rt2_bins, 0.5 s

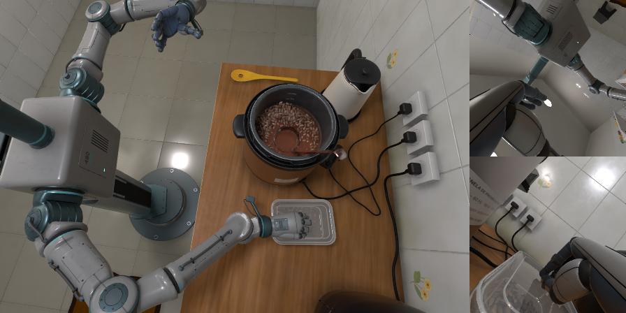R 758 -230 978, 66 0 -75, 75 1 66, 0, tips 15 49 118, 22 57 122, 4 51 122, -13 48 119, -27 50 106. L 403 270 1243, 35 -90 26, 94 35 -3, 93, tips 15 10 122, 22 -104 119, 4 -105 123, -13 -105 120, -28 -102 98. Camera 550 -272 1754, -1 33 -94, 100 -5 -2

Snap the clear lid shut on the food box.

0 115 128 156 128 127 128 249 128 117 130 128 137 130 128 137 130 127 137 129 126 135 129 128 128 128 128 128 128 0 128 128 128 128 128 128 128 128 128 128 128 128 128 128 128
